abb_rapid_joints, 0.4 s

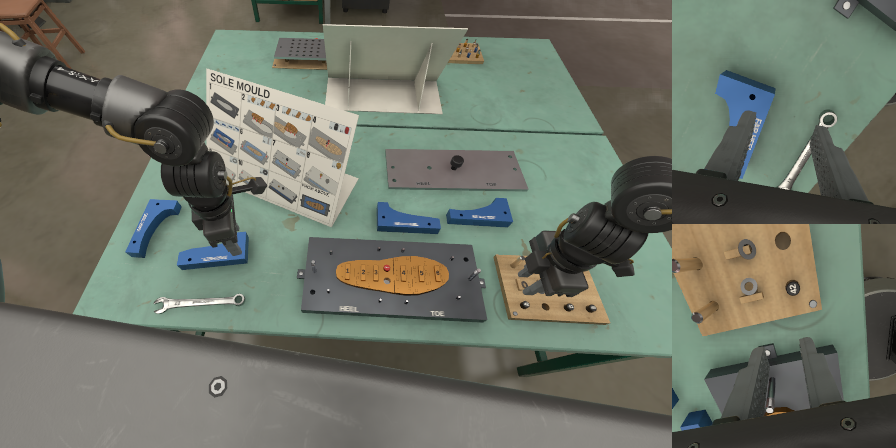R joints 90 52 -120 119 -63 -14 58, 404 -350 914, 0 0 -100, -100 -10 0, 28. L joints 96 40 -122 128 -64 -13 -73, 391 273 948, 0 0 -100, -92 -40 0, 48. Torso joints 835. Base. Head 9 59. Camera 118 11 1516, 52 8 -85, 15 -99 0
T_ROB_R: MoveAbsJ [90.2,52.1,-120.1,119.2,-63.2,-14.0,58.0], vmax, fine, tool0;
T_ROB_R: g_MoveTo 28.1;
T_ROB_L: MoveAbsJ [96.4,39.7,-122.5,127.8,-63.9,-12.9,-73.0], vmax, fine, tool0;
T_ROB_L: g_MoveTo 48.4;
Set_torso [835.4];
Set_base [0.0,0.0,0.0];
Set_head [8.9,58.5];

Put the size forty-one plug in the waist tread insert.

T_ROB_R: MoveAbsJ [92.6,65.8,-120.8,113.1,-63.2,-9.9,39.0], vmax, fine, tool0;
T_ROB_L: MoveAbsJ [96.4,39.8,-122.5,127.8,-63.8,-12.9,-73.1], vmax, fine, tool0;
Set_head [8.8,58.5];
